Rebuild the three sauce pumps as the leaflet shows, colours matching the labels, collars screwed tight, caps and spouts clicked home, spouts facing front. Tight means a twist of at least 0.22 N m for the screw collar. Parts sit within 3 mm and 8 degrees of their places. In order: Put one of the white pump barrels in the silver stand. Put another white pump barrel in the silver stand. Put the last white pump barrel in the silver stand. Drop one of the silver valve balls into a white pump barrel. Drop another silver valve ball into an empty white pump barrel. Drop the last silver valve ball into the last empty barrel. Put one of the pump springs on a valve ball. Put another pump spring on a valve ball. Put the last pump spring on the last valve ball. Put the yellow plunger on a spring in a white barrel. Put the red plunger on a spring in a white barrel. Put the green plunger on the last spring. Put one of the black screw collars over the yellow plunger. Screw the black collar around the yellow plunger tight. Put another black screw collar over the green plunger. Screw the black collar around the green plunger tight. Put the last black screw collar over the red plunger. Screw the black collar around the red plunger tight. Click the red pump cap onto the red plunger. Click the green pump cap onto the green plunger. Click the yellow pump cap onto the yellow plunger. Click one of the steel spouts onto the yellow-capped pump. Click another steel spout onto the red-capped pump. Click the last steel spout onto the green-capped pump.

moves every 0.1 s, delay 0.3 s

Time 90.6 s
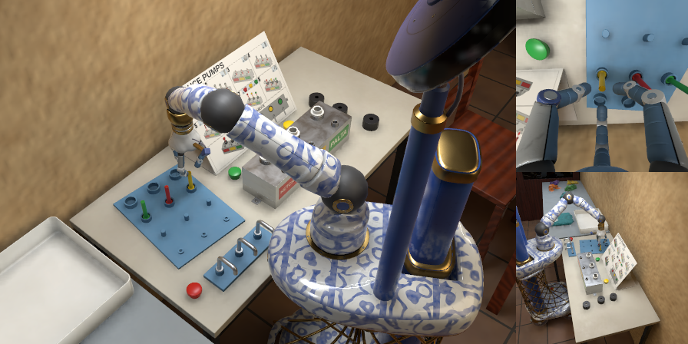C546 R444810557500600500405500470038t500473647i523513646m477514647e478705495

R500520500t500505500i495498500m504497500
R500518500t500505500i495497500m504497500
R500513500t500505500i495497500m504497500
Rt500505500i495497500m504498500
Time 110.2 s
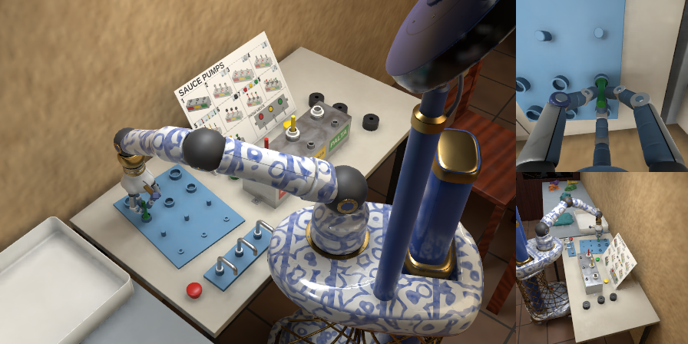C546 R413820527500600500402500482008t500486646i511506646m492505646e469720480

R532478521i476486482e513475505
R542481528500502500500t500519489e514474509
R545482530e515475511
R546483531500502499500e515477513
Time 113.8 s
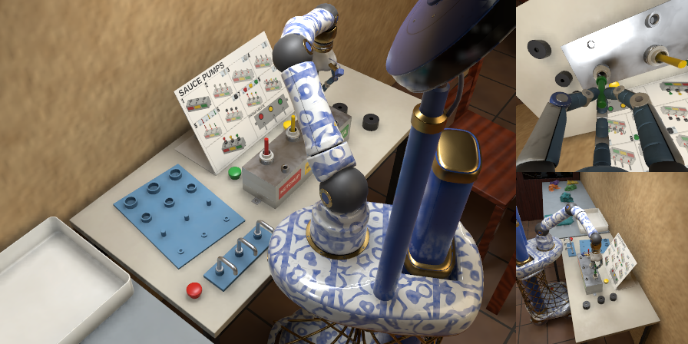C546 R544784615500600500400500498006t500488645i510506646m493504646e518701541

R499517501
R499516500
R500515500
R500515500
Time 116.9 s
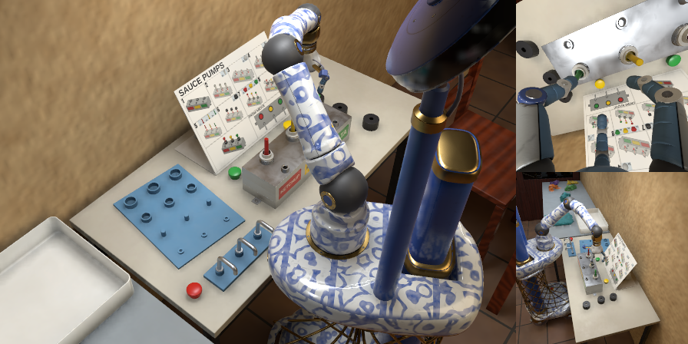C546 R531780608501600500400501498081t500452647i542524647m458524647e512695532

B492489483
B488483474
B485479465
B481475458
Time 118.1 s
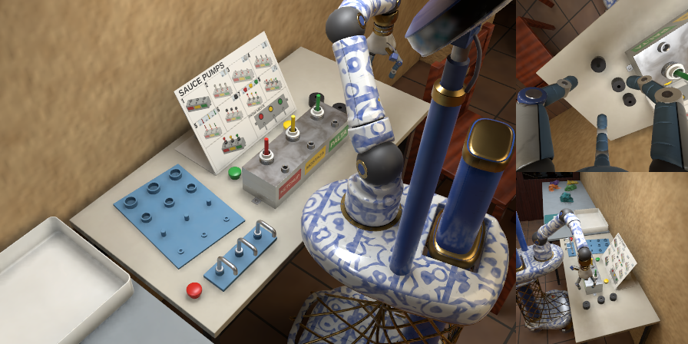C546 R599780631500600499404500529081t500452647i542524647m458524647e557695565

B479472455
B483477462
B486482470
B490486478
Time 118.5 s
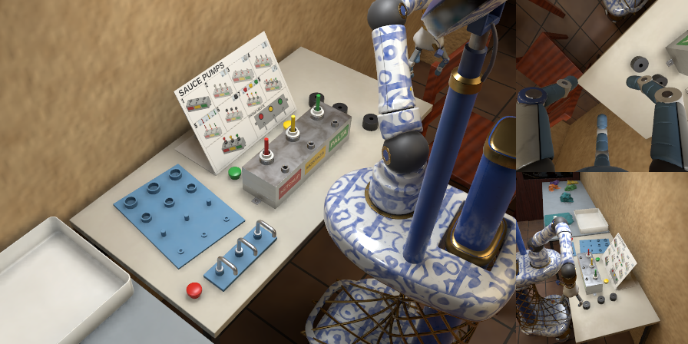C546 R634780635500600499410500543081t500452647i542524647m458524647e583695575

B494492487
hold
hold
hold
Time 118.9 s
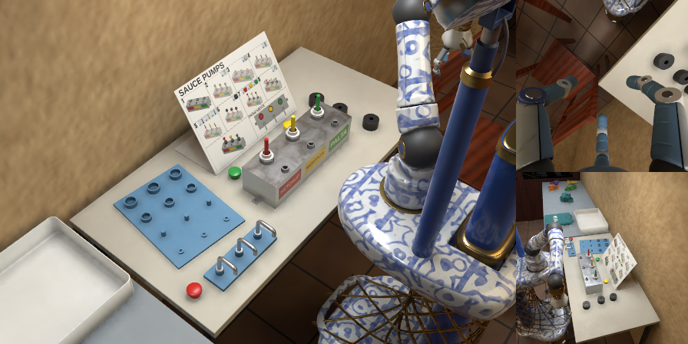C546 R650780634500600499413500549081t500452647i542524647m458524647e595695579

hold
hold
hold
R486502499500493500500
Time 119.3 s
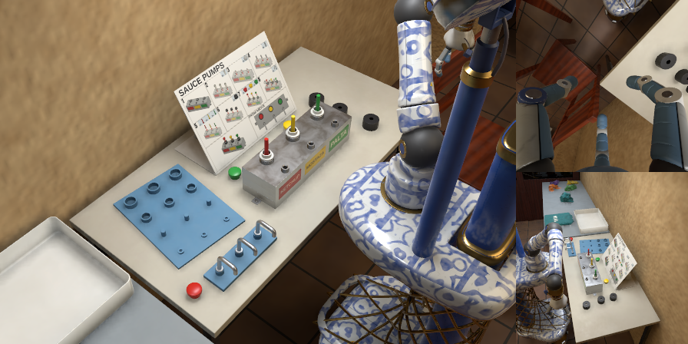C546 R650780634500600499413500549081t500452647i542524647m458524647e595695579

R471506499500486500500
R458515498500480500500
R452523498500476500500
R449529498500474500500
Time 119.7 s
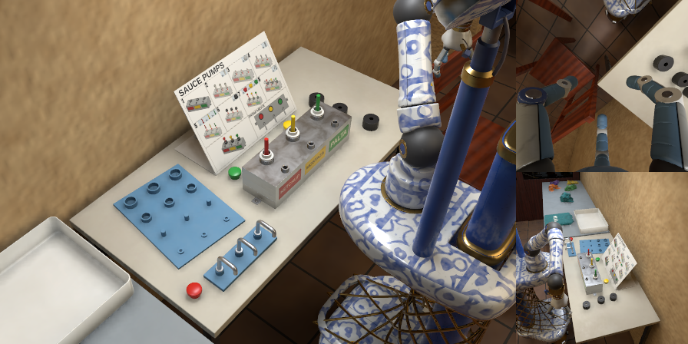C546 R644781634500600500408500540081t500452647i542524647m458524647e592693577

R450530498500474500500e480499495
R451532498500474500500e481502497
R451534498500474501500e483504499
R452535498500475501500
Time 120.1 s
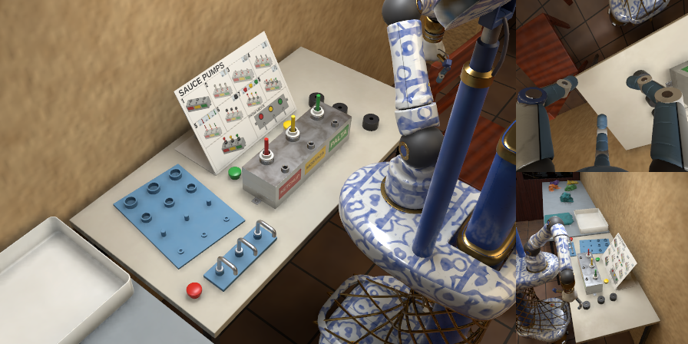C546 R624792633500600500400501506081t500452647i542524647m458524647e584691573

R454536498500474500500
R457538498500474500500
R462538499501476501500
R473534499501483501500
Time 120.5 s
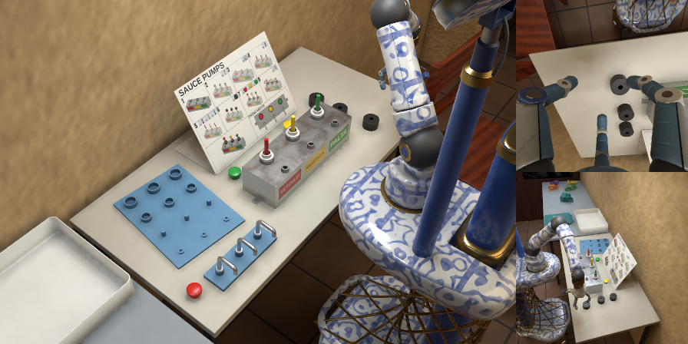C546 R604807632500600499405500468081t500452647i542524647m458524647e577694574

R484526499500491501500
R493514499
R498505500
R501500500
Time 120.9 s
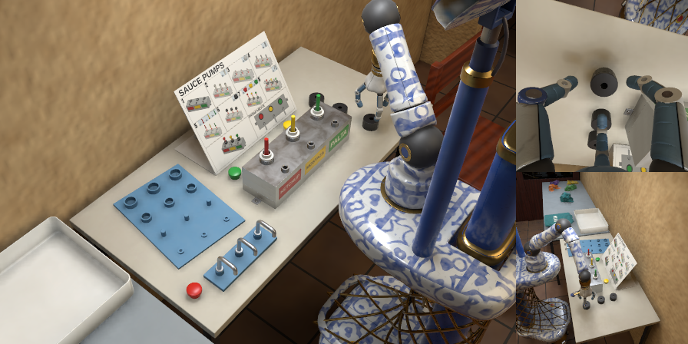C546 R592821631500600500416500445081t500452647i542524647m458524647e574699578

hold
hold
hold
hold
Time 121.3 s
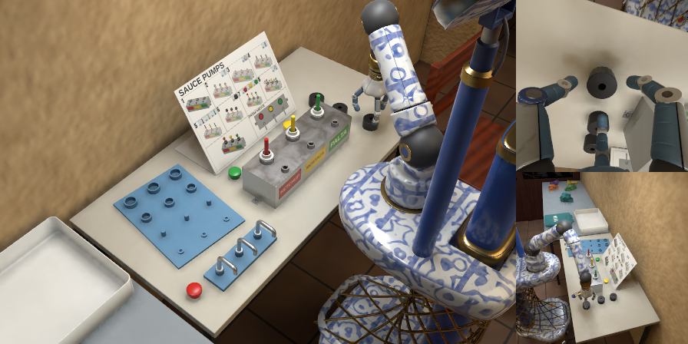C546 R592822631500600499416499445081t500452647i542524647m458524647e574700578

R501505499t500505500i496497500m504497500
R502510498501500499500
R502515499t500505500i496497500m504497500e497509506
R501517499t500505500i495498500m505498500e497511507
R500515500t500505500i495498500m505498500
R500510500t500505500i495498500m505498500
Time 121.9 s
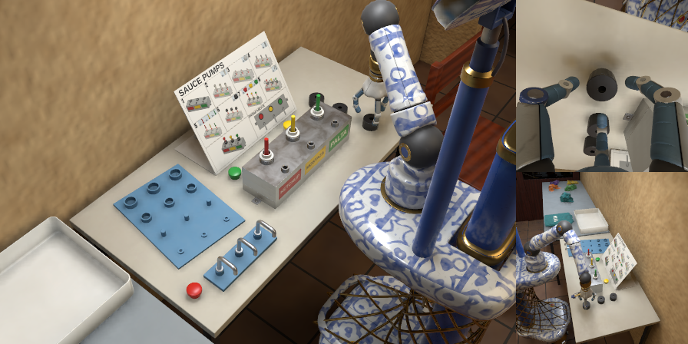C546 R593825631500600500416500445073t500456647i539522647m461522647e574702580

R500505500t500505500i495497500m505497500
Rt500505500i495497500m505497500
Rt500506500i495497500m505497500
Rt500506500i495497500m505497500
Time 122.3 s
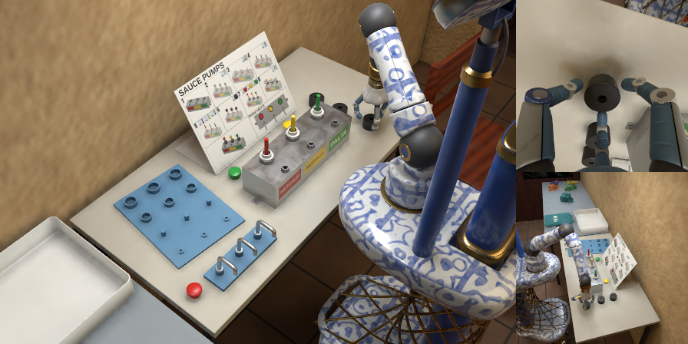C546 R593830631500600500416500445062t500461647i534520647m466520647e574705582

Rt500506500i495497500m505497500
Rt500503499i496497499m504497499
Rt500506498i491495497m509495497
Rt500508497i489493496m511493496
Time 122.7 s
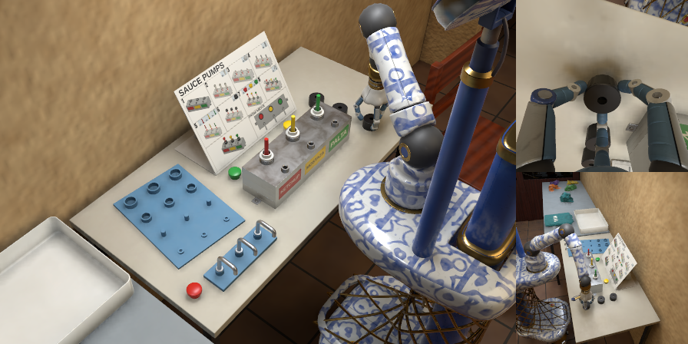C546 R593831631500600500416501445051t500467647i529517647m471517647e574705582

Ri489494496m510494496
hold
R500497500500499500500
R499485499500494500500i490495497
R496471498500487500500
R490458494500480500500
R484451490499474500500e506465470
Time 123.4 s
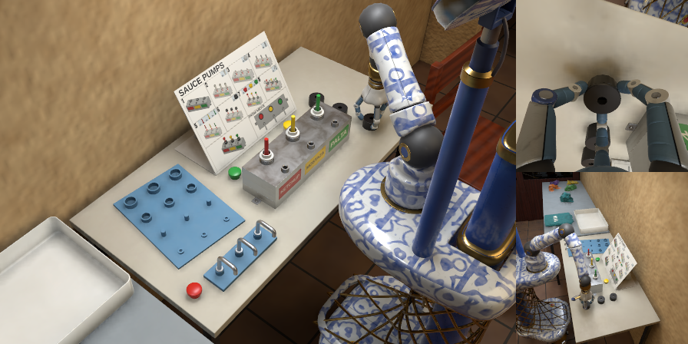C546 R593828631500600500418501442050t500468647i529517647m471517647e574703581

R477451485499472500500e511464467
R472454483500471500500e511468465
R467458480500471499500e506473464
R463461479499471499500
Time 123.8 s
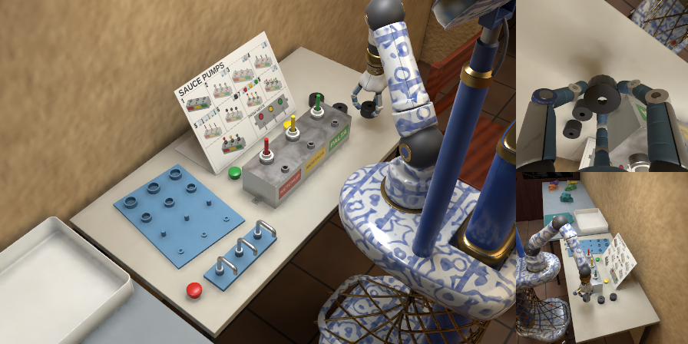C546 R586810627500600500442500418050t500468647i529517647m471517647e577689569

R460464477499471500500
R459467476499472500500
R458470475499472500500
R456473475499471500500i491494497m511495497
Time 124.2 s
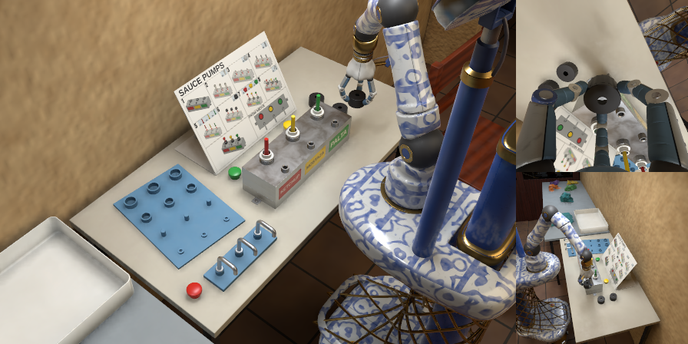C546 R571793618501600501481501402050t500468647i529517647m471517647e579679554

R455476474499471500500
R454478474500472500500
R453480473500471500500
R453483472499472500500
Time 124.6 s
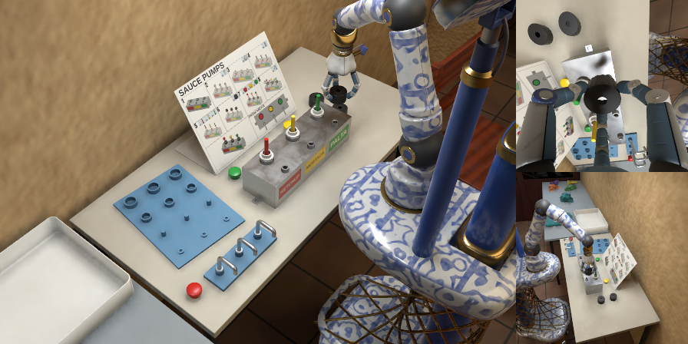C546 R553781607501600500522500403050t500468647i529517647m471517647e580675544

R454488473499472500500
R455494474499474501500e508503516
R465502480499481501500e502505516
R477509487499490501500e496505512
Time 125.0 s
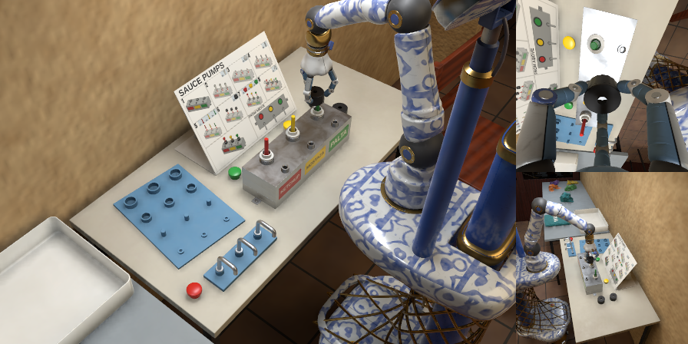C546 R534774595501600501560500420050t500468647i529517647m471517647e582673542

R489509493500496501500
hold
R500500500
Ri489495497m510495497
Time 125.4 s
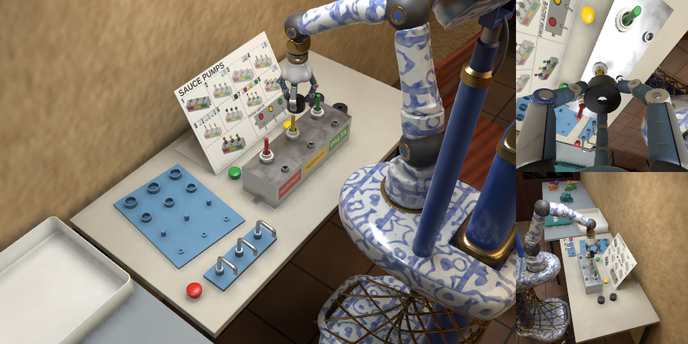C546 R523777589501600500574500433050t500468647i529517647m471517647e582675547

hold
hold
hold
R499512502
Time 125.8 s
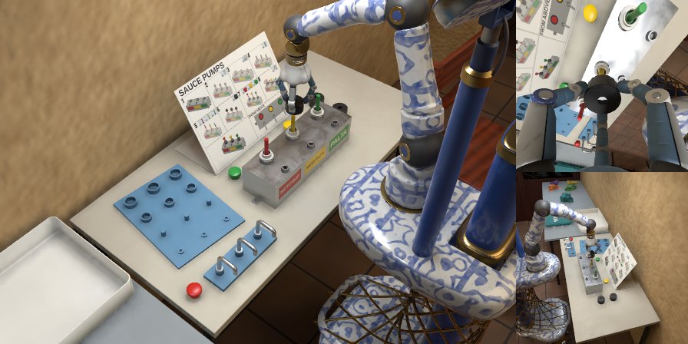C546 R523777589500600500574500432050t500468647i529517647m471517647e582675547

R498525503499500500500
R498534503
R500537502
R501538501e496514524
R500536500e499515526
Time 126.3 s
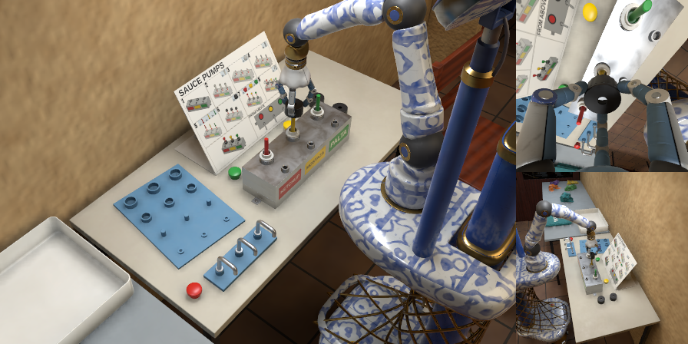C546 R523783590500600499574499432050t500468647i529517647m471517647e579678551

R500530500e497513520
R500522500e495509512
R500512499
hold
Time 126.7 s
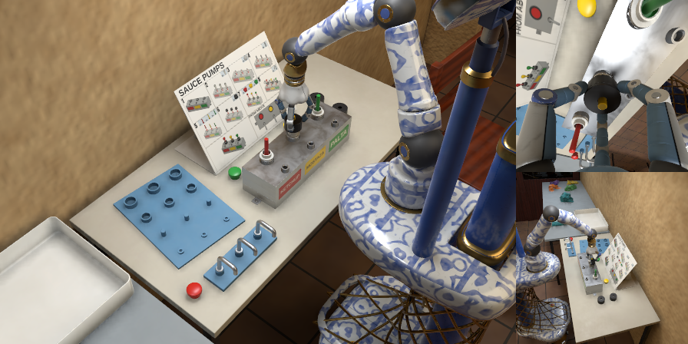C546 R523799590501600499574499432050t500468647i529517647m471517647e577684561

hold
hold
R500502500500511500500t500510497i484491494m515491495
R500502500500524500500t500514495i480488491m519489492
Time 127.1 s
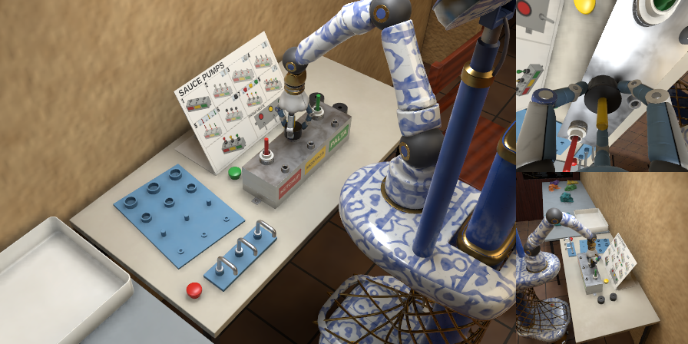C546 R523803590500600500574500432050t500469646i529518647m471518646e576685562

R499502500500541500500i479489491m520488492
R499501500500554500500
R499501500500560501500i479490492m519488493
R499501500500561501500
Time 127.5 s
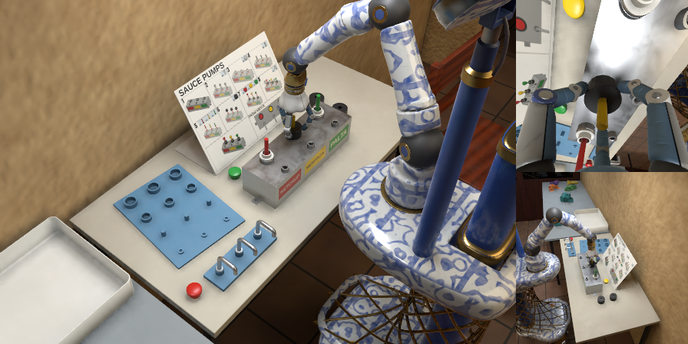C546 R523803590500600500549500413049t500469646i529517646m472518646e574684560

R499501500500561500500
R499501500499561500500
R498501499499561501500
R498501499500561501500
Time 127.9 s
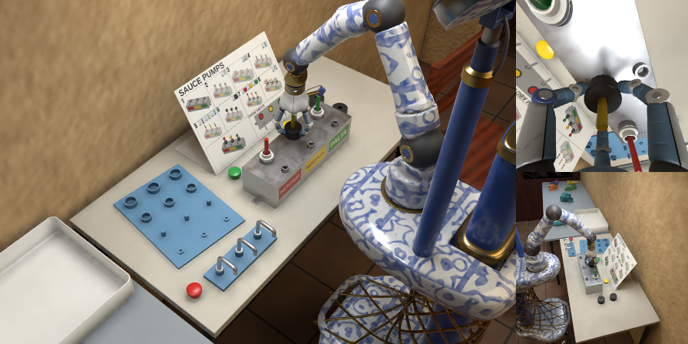C546 R523803590500600500465500406049t500469646i529517646m472517646e570683555

R498501500500562500500
R498501500500562500500
R498501500500561501500
R498501500500561501500
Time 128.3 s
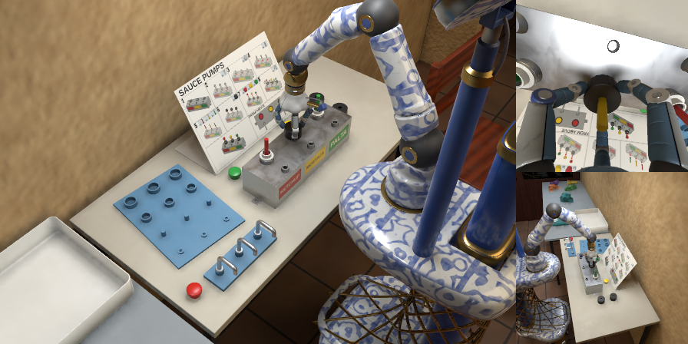C546 R523803590500600500406500466049t500468646i529516646m472516646e566683551

R498501500499561501500
R498501500500562501500e485503487
R498501500500562500500
R498501500500561500500
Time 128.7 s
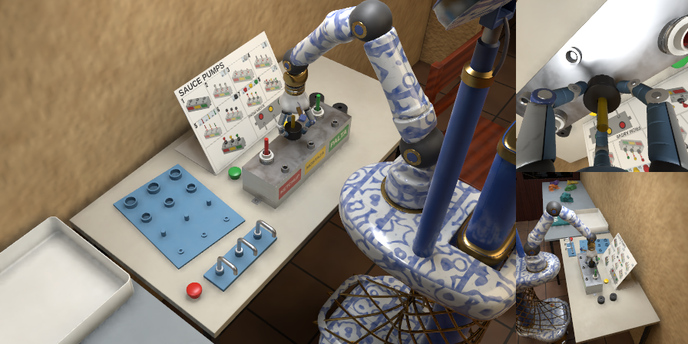C546 R523803590500600500414501551049t500468646i528516646m472516646e561683547

R498501500500561501500
R498501500500562501500
R498501500500562500500
R498501500500561500500
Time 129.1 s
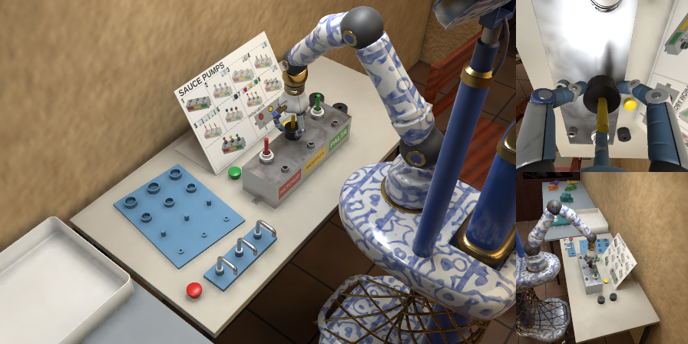C546 R523803590501600500483500599049t500468646i528516646m471516646e556684541

R499501499500561500500
R499501499500562500500
R499502499500562500500
R499501499500561500500
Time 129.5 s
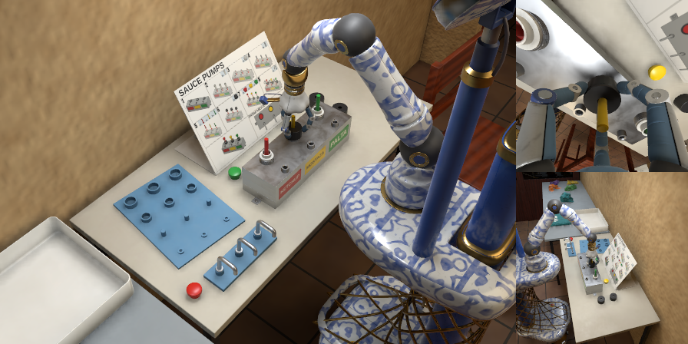C546 R523803590501600499565500576049t500468646i528517646m471516646e551686536

R499501499500561500500e482511484
R499502499500562500500
R499502499500562500500
R499502499500562500500
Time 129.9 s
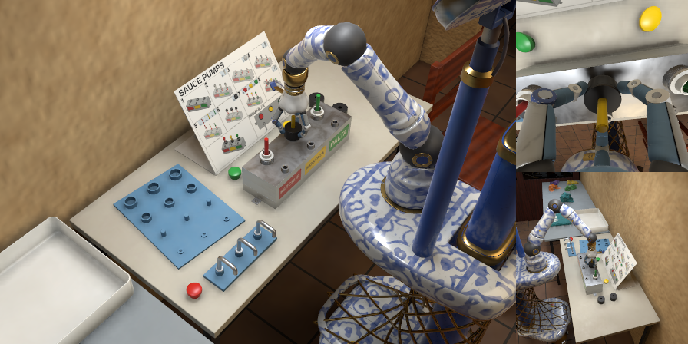C546 R523803590500600499600500499049t500469646i528517646m472517646e545689531

R499502498500561499500
R499502498500557499500
R499501498500538500500
Ri479492492m519490492
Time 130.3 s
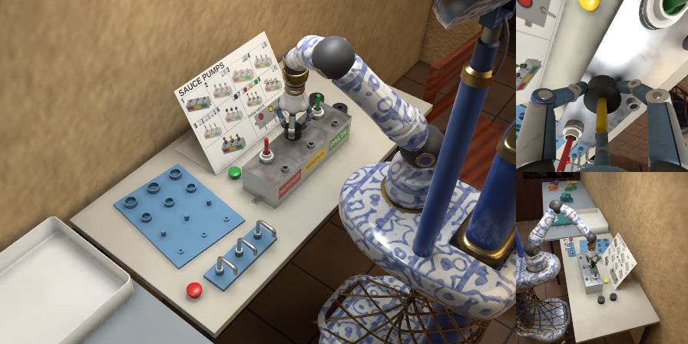C546 R523803590500600500563500422049t500468646i529516646m472517646e538694525

R499501498499503500500
hold
hold
Rt500511497i484494495m515493495
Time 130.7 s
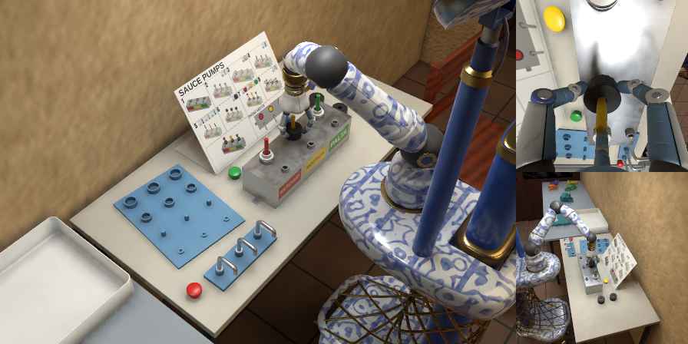C546 R523803590500600500534500406049t500468646i529516646m472516646e536697523

R499502498499499500500t500504499i494498499m505497499
R499501498499498500500t500499500i501500500m499500500
R499501498500495500500t500499500i501501500m499501500
R499501499500487501500t500499500i501501500m499501500
R499501499500476501500t500499500i502501500m498502500
R499500500500460500500t500495500i505503500m495503500
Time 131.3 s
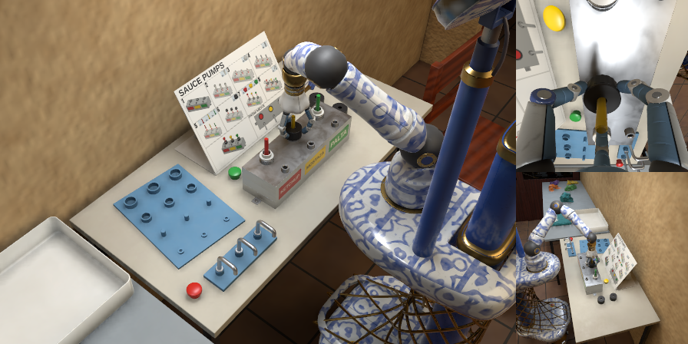C546 R523803590501600500536500407052t500466646i530517646m471516646e536697523

R499499500500447500500t500494500i506503500m495503500
R499499500500440500500i504502500
R500499501500438501500t500498500i501501500m498501500
R500499500500438500500
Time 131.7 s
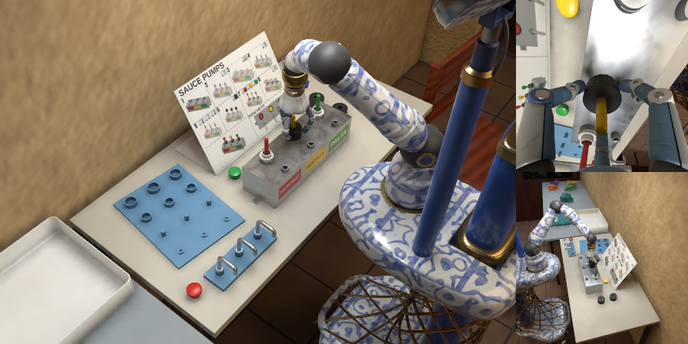C546 R523804590500600500572500430060t500462646i533519646m468519646e540693526

R500499500500439500500
R500499500500439500500
R500499500500440501500
R501500501500439500500
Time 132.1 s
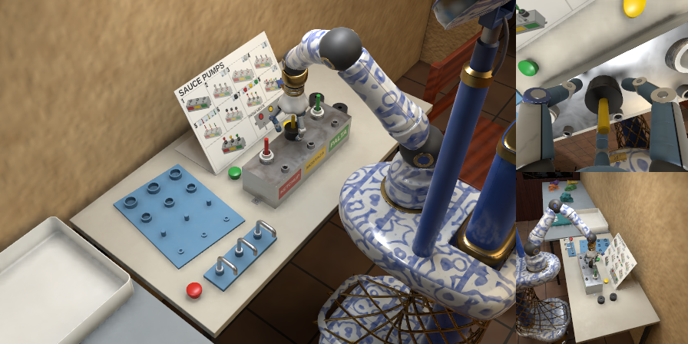C546 R523804590501600500599499512066t500459646i536520646m465520646e546688532

R500500501500439500500e511496511
R500500500500439500500
R500499500500439500500
R501499500500439500500
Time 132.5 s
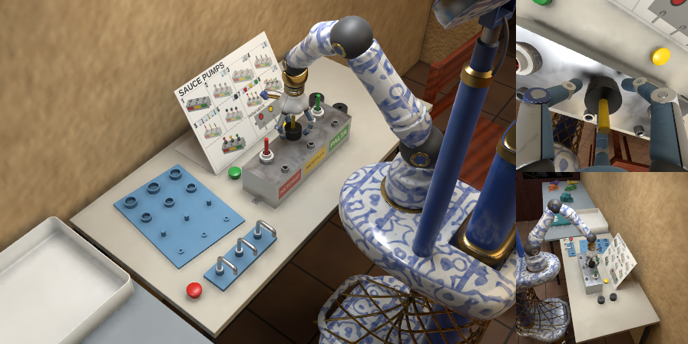C546 R523804590500600500554500584066t500459646i536521646m465520646e552685538

R500499501500439500500
R500500500500439500500
R500500500500439500500
R500500500500439500500
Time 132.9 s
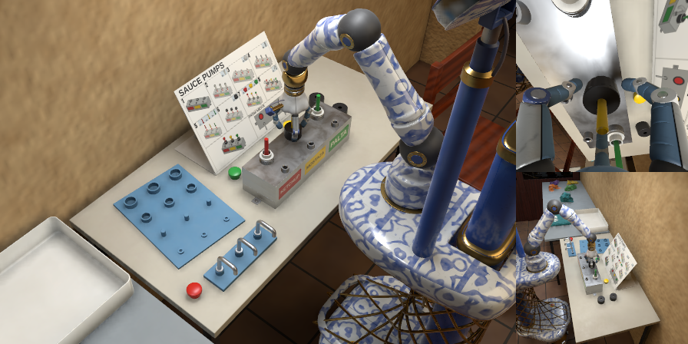C546 R523804590500600500469500595066t500459646i536521646m465520646e557684543

R500499501500439500500
R500499501500439499500
R500500500500438499500
R500500500500439500500
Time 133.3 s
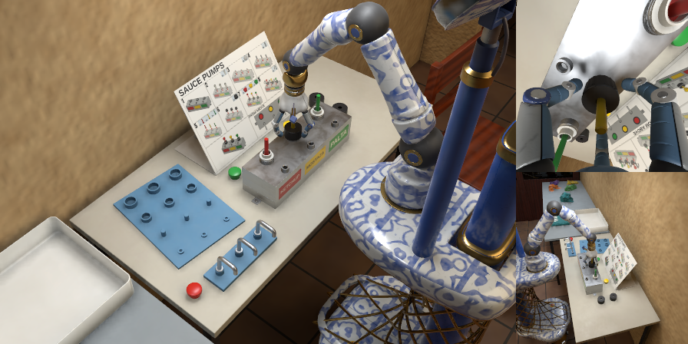C546 R523804590500600500407500537066t500459646i536521646m465520646e562683548

R500500500500440500500
R500500500500439500500
R500500500500439500500
R501500500500439500500
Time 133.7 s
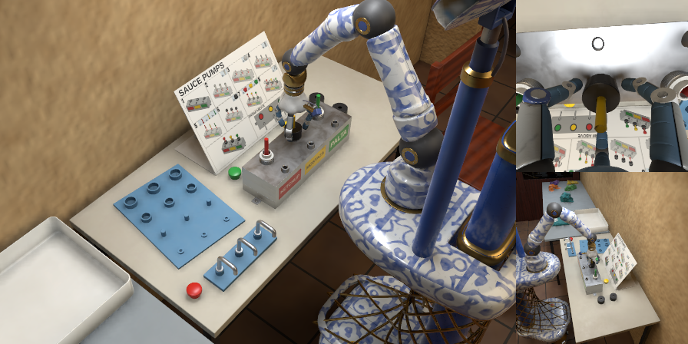C546 R523804590500600500413500451066t500459646i536521646m465520646e567683553

R501500500500439500500
R500500500500439500500
R500500500500439500500e509502510
R500499500501439500500
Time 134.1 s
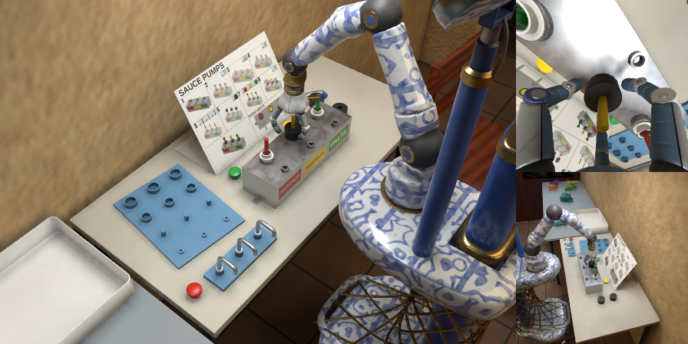C546 R523804590500600500483500402066t500459646i536521646m465520646e572684558

R500500500501443500500
R500500501500463500500e510505511
hold
R500499500500498500500
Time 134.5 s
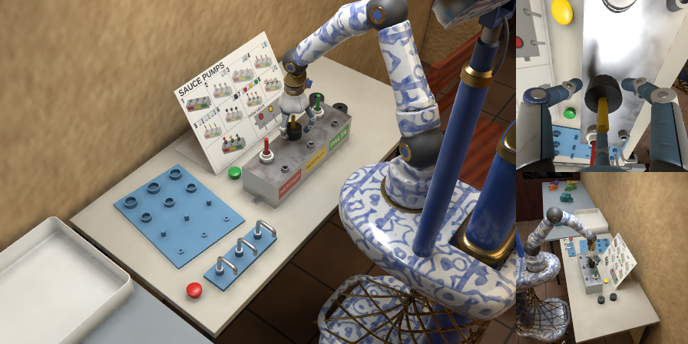C546 R523804590500600500565500424066t500459646i536521646m465520646e576685562

hold
Rt500502500i498499500m502499500
R500500500500501500500t500505500i496498500m504498500
R500500500500502500500e503502504
